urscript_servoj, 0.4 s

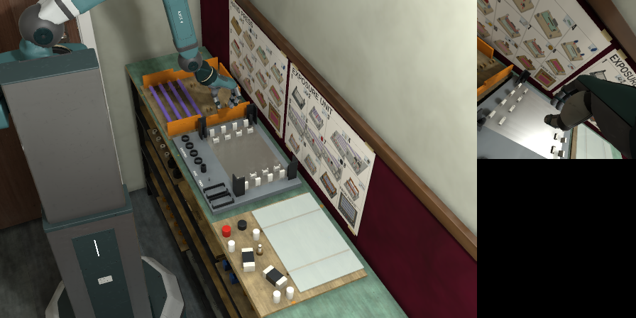R joints 90 56 114 -28 0, 76 -510 1059, 0 0 -100, 0 -100 0, 23, tips 15 28 125, 21 66 125, 4 66 125. Torso joints 971. Base. Camera -1378 -65 2225, 69 -23 -68, -32 -95 0
servoj([1.5699, 0.9827, 1.9973, -0.4810, 0.0008])
rq_move(195)
set_thumb([0.015, 0.028, 0.125])
set_index([0.021, 0.066, 0.125])
set_middle([0.004, 0.066, 0.125])
set_torso([0.971])
set_base([0.000, 0.000, 0.0000])

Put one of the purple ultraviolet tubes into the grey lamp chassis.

set_index([0.021, 0.065, 0.125])
set_middle([0.004, 0.065, 0.126])
set_base([0.013, 0.000, 0.0771])
